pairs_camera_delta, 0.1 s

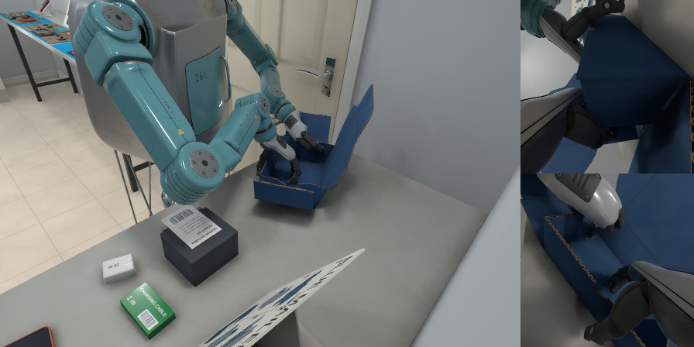R 42 5 912, -21 78 58, 98 21 8, 73, tips 15 2 124, 21 92 125, 4 90 125. L 179 -73 976, 76 61 22, 0 -34 94, 0, tips 12 -40 124, 19 -50 124, 5 -55 126. Base. Camera 555, 3 -82 -58

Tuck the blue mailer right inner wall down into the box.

R: position x=-5 y=+10 z=+4 rotation rx=-0.5 ry=-1.3 rz=+2.2 grip=-1 thumb thumb_x=+0 thumb_y=+1 thumb_z=+0 index index_x=-1 index_y=+0 index_z=+1 middle middle_x=+0 middle_y=+0 middle_z=+0 | L: position x=-9 y=+5 z=+6 rotation rx=-2.6 ry=+4.4 rz=-6.8 thumb thumb_x=+10 thumb_y=-31 thumb_z=-15 index index_x=+1 index_y=+17 index_z=-9 middle middle_x=+0 middle_y=+16 middle_z=-9 | base forward=+0 left=+0 turn_left=+0.0
